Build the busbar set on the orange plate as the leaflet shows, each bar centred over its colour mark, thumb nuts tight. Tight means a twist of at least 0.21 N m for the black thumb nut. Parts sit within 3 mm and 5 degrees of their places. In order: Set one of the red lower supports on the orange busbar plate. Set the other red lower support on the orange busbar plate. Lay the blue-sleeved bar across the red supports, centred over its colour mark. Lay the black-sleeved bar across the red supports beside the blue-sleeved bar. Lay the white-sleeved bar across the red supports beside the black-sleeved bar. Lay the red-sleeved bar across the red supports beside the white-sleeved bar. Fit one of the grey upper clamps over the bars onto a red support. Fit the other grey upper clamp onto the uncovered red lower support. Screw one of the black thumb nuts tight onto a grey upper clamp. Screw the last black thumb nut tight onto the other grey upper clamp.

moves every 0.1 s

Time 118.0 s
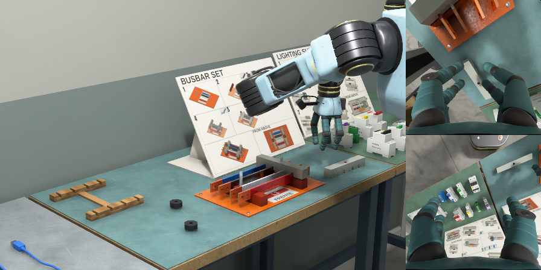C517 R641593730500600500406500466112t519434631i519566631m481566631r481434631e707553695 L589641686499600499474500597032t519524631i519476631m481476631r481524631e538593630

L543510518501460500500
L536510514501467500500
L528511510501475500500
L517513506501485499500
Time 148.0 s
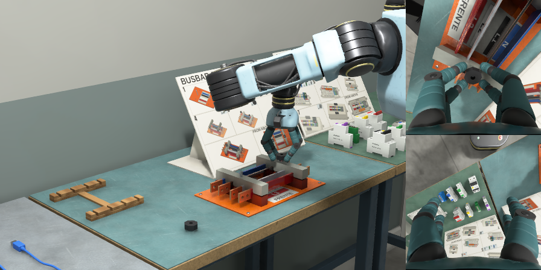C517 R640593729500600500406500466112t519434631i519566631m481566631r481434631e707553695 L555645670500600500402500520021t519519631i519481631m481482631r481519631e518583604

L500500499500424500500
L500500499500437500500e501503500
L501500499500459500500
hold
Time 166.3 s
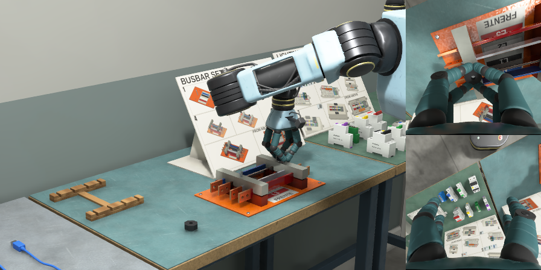C517 R640593730500600500406500467112t519434631i519566631m481566631r481434631e707553695 L555646671500600500411500455000t520505628i519493629m481494628r481506629e518586603

L500499499500514500500t499493497i500516492m500514493r500486493
L500499499500533500500t499495498i500514493m500512494r500488494
L500499499500552500500t499494498r500487494e498492504
L500499499500566500500t499496499i500511495m500509496r500490496
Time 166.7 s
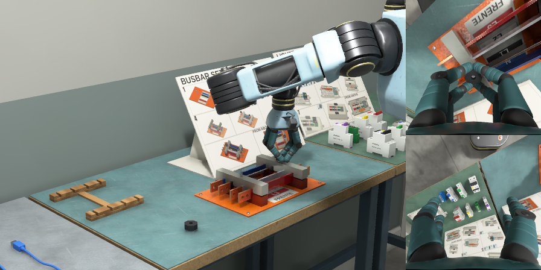C517 R641593729500600500406500467112t519434631i519566631m481566631r481434631e707553695 L555646671500600500401500490000t520506628i519492629m481493629r481507629e518585604

L499499499500573500500i500512495m500510496
L499499498500575500500t499495498r500489495
L499500498500576500500i500512495
L500500498500576500500t499497499i500509496m500508497r500492497
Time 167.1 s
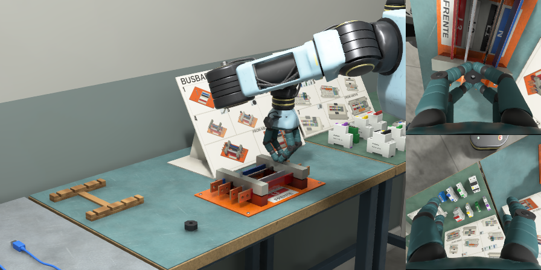C517 R641593730500600500406500467112t519434631i519566631m481566631r481434631e707553695 L555646671500600499425500566000t520506629i519491630m481493630r481507630e517582605

L500500498500576500500t499499500i500507497m500506498r500494498
L499499498501575500500t499500500i500505498m500504498r500496498
L499500499501575500500t499500500i500504499m500502499r500497499
L499500499500576500500t499501500i500503499r500498499
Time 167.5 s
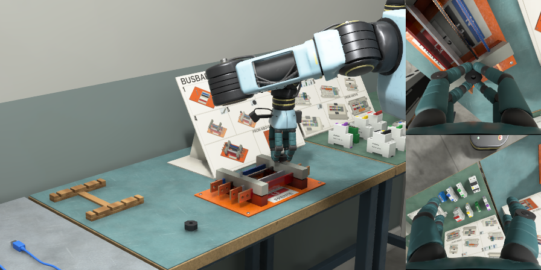C517 R641593730500600500406500467112t519434631i519566631m481566631r481434631e707553695 L555646671500600500487500599000t519507629i519491630m481492630r481508630e517581605

L499500499500576500500t499501501i500502500m500501500r500499500
L499500499500576500500t499501501m500500501e498492503
L499500499500576500500m500501500
L499500499500576500500i500501500m500501500
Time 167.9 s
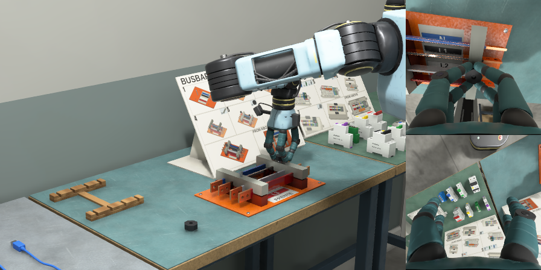C517 R641593729500600500406500467112t519434631i519566631m481566631r481434631e707553695 L555646670500600500565500576001t519508630i519491631m481492630r481509631e516579605

L499500499500576500500m500499500r500499500
L500500499500575500500t499501500
L500500499500575500500i500500499
L500500499500576499500
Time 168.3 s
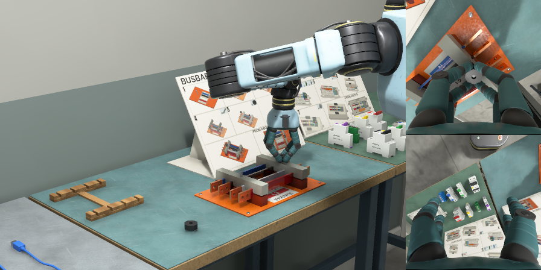C517 R641593730500600500406500466112t519434631i519566631m481566631r481434631e707553695 L555646671500600500600500504001t519508630i519491631m481492630r481509631e516577606

L500500499500576499500
L500500499500576500500t499501501r500499500
L500500499500576500500
L500500499500576500500e499493503
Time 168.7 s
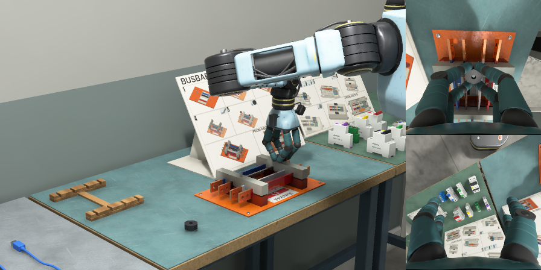C517 R641593729500600500406500466112t519434631i519566631m481566631r481434631e707553695 L555646671500600500562500422002t519508630i519490630m481492630r481509631e516576606

L500500499500576500500
L500500499500576500500r500501500
L500500499500572500500
L500500499500553500500
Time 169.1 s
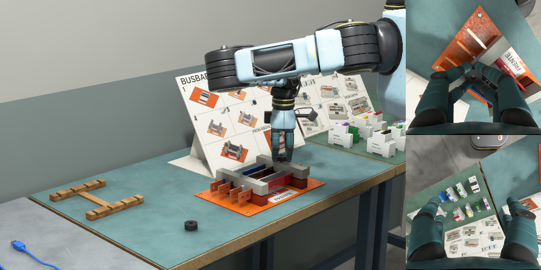C517 R641593729500600500406500466112t519434631i519566631m481566631r481434631e707553695 L555646671500600500495500400002t519508630i519490630m481492630r481509631e516574607

hold
Li500501500
hold
hold
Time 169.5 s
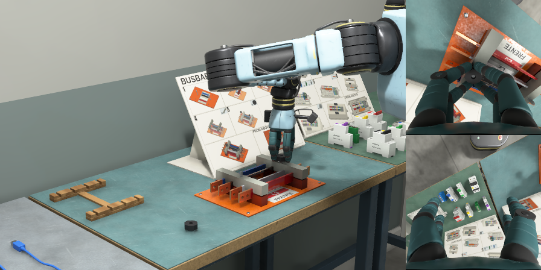C517 R641593730500600500406500467112t519434631i519566631m481566631r481434631e707553695 L555646671500600500470500405002t519508630i519490631m481492630r481509631e516574607

hold
Lt499502500i500499500m500498500
Lt499506501i500496501m500495501r500504501
Lt499509501i500493501m500491501r500508501
Lt499509501i500492501m500490501r500509501
Lt500507500i500492500m500491501r500508500
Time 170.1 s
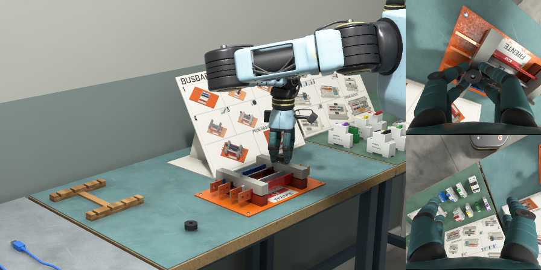C517 R640593729500600500406500466112t519434631i519566631m481566631r481434631e707553695 L555646671500600500470500405017t518517631i519484632m481484631r481516631e516574607

L500499499t500503500i500494500m500495500r500504500
Li500498500m500499500
hold
L501499499500497500500i500501500
L501500499500492500500
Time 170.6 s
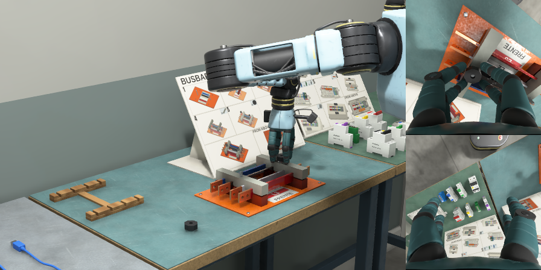C517 R640593729500600500406500466112t519434631i519566631m481566631r481434631e707553695 L555646670500600500470500405022t519519631i519481631m481481631r481519631e516574607

L501500499500478500500
L500500499500458500500
L500500499500440500500
L500500499500429500500
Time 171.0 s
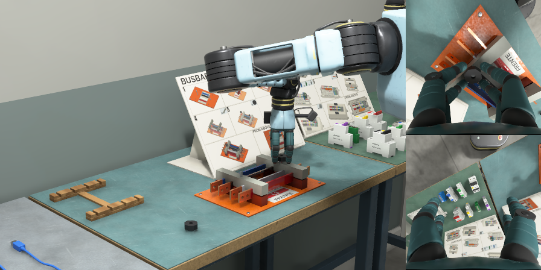C517 R640593730500600500406500467112t519434631i519566631m481566631r481434631e707553695 L555646671500600500497500400022t519519631i519481631m481481631r481519631e516575607

L501499499500426500500
L501499499500425500500
L501499499500425500500e501502501
L501500499500424501500
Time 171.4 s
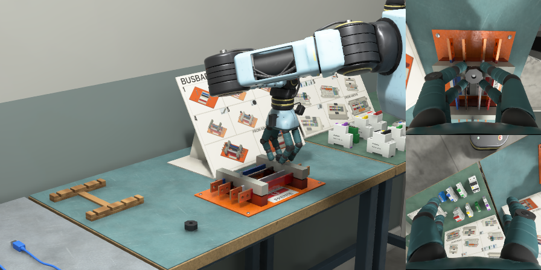C517 R640593729500600500406500467112t519434631i519566631m481566631r481434631e707553695 L555646670501600500577499436022t519519631i519481631m481481631r481519631e516576606

L501500499500424501500
L501500499500424501500
L500499499501424500500
L500499499501424500500
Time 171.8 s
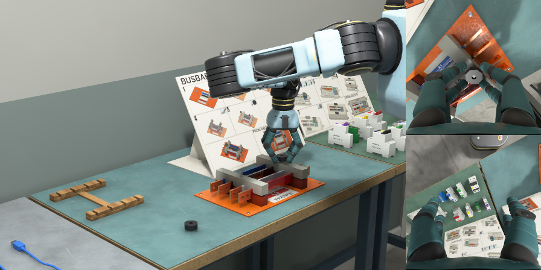C517 R640593729500600500406500466112t519434631i519566631m481566631r481434631e707553695 L555646671500600500599500514022t519519631i519481631m481481631r481519631e516577606

L500499499500425500500
L501500499500425500500
L501500500500425500500
L501500499500424501500e501504501
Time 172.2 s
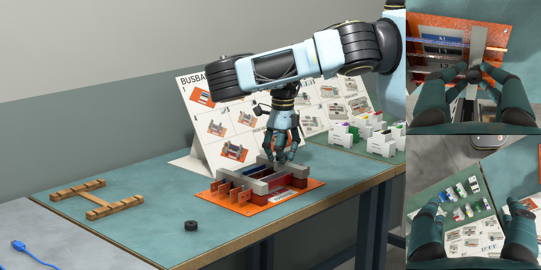C517 R640593729500600500406500467112t519434631i519566631m481566631r481434631e707553695 L555646670500600500557500582022t519519631i519481631m481481631r481519631e517579605

L501499499500424501500
L501499499500424500500
L501499499500424500500
L500499499500424500500
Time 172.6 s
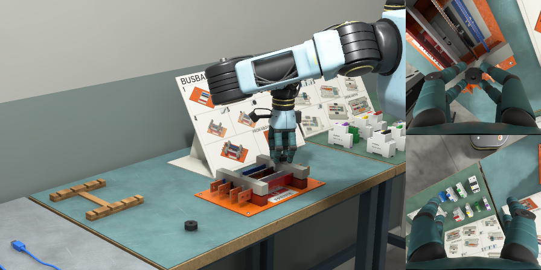C517 R640593729500600500406500467112t519434631i519566631m481566631r481434631e707553695 L555646671500600500477500597022t519519631i519481631m481481631r481519631e517581605

L500500499500424500500
L500500500500425500500
L501500499500425500500
L501499499500425500500e503506501
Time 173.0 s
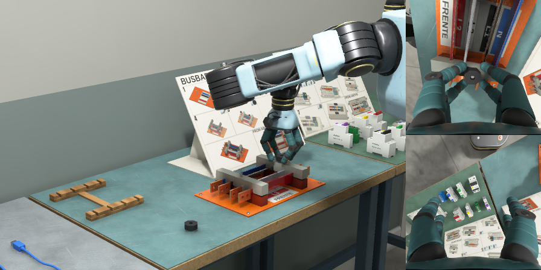C517 R640593729500600500406500467112t519434631i519566631m481566631r481434631e707553695 L555646671500600500413500549022t519519631i519481631m481481631r481519631e518583604

L501499499500424500500
L501500499500424500500
L501500499500437500500
L500500499500459500500
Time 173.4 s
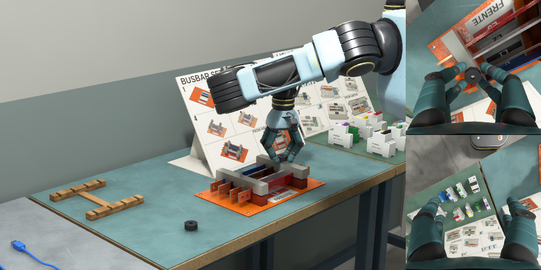C517 R640593729500600500406500466112t519434631i519566631m481566631r481434631e707553695 L555646670500600500404500470022t519519631i519481631m481481631r481519631e518585604

L500499499500480500500
hold
hold
hold
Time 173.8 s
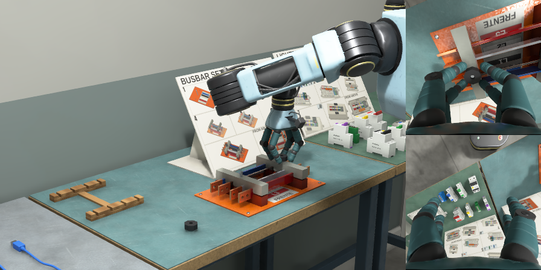C517 R640593729500600500406500467112t519434631i519566631m481566631r481434631e707553695 L555646670500600500411500454022t519519631i519481631m481481631r481519631e518585603

Lt500494500i500506500m500505500r500494500
hold
Lt500494500i500506500m500505500r500494500
Li500503500r500497500
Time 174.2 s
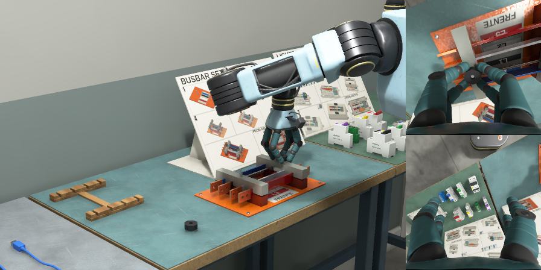C517 R640593730500600500406500467112t519434631i519566631m481566631r481434631e707553695 L555646670500600500411500454011t519513631i519486632m481485631r481513631e518585603

Lt500493497i500512496m500511496r500489496
Lt500486493i500522489m500522489r500479489
L500500499500501500500t500487494i500520490m500520491r500481491
L500500499500506500500t500491496i500516492m500515493r500486493
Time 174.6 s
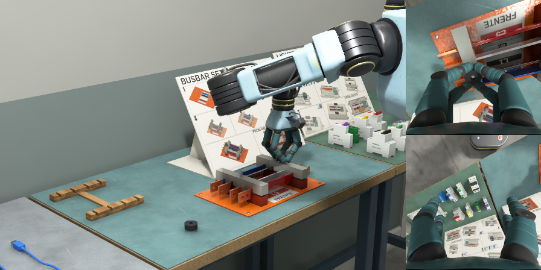C517 R641593730500600500406500467112t519434631i519566631m481566631r481434631e707553695 L555646671500600500411500454000t519507629i519491630m481492629r481507629e518585604

L500499499500514500500m500515493r500486493
L500499499500533500500i500516492
L500499499500551500500m500514493
L500499499500566500500i500515493m500513494r500487494e498492504
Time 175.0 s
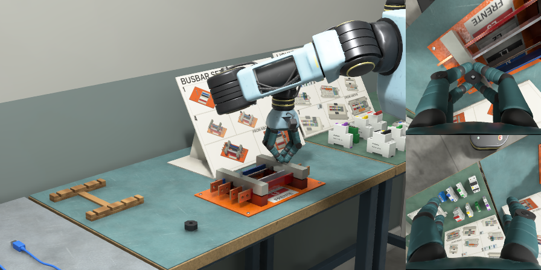C517 R641593730500600500406500467112t519434631i519566631m481566631r481434631e707553695 L555646671500600499401500490000t519506628i519491630m481492629r481507629e518585604

L500499499500572500500t499494498i500514493m500512494r500488494
L500499499500575500500i500513494m500512495r500488495
L500499498500575500500t499495498m500511495r500489495
L500499498500575500500i500512494
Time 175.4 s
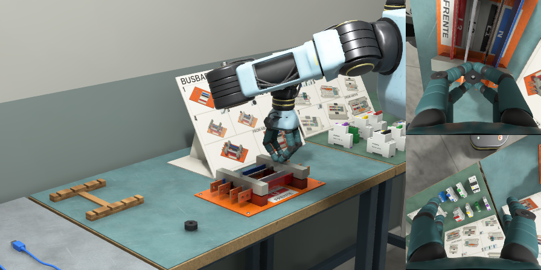C517 R641593730500600500406500466112t519434631i519566631m481566631r481434631e707553695 L555646671500600499418500557000t519507629i519491630m481492630r481508629e518582605

L500499498500575500500t499496498i500511495m500509496r500491496
L500499498500576500500t499497499i500510496m500508497r500492497
L499499498501576500500i500509496m500507497
L499499499501576500500r500493497
